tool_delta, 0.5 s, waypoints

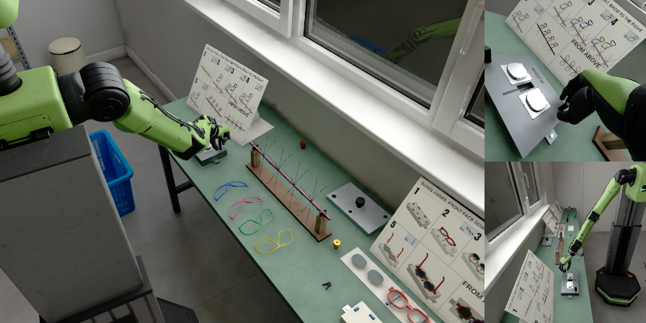R -131 1095 1247, 2 100 7, 48 -7 87, 23, tips 15 28 124, 24 66 125, 6 66 125, -10 41 65. Base. Camera 1151, -2 69 72, 100 3 0

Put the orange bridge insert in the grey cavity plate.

R501504446500500500501t500500500i500500500m500501500r500500500 B500500500
